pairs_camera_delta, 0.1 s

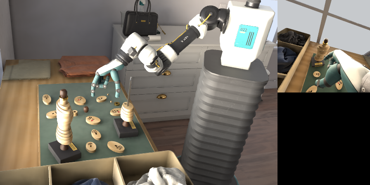R -128 5 1100, -7 98 16, -99 -5 -12, 52, tips 15 1 124, 15 93 126, 7 44 74, -10 40 66, -22 39 59. Base. Camera 822, 11 -87 -47

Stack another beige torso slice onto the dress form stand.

position x=+0 y=-1 z=+1 rotation rx=-0.1 ry=+0.0 rz=+0.0 thumb thumb_x=+0 thumb_y=+0 thumb_z=+0 index index_x=+0 index_y=+0 index_z=+0 middle middle_x=+0 middle_y=+0 middle_z=+0 ring ring_x=+0 ring_y=+0 ring_z=+0 little little_x=+1 little_y=+0 little_z=+0 | base forward=+23 left=+14 turn_left=+0.0
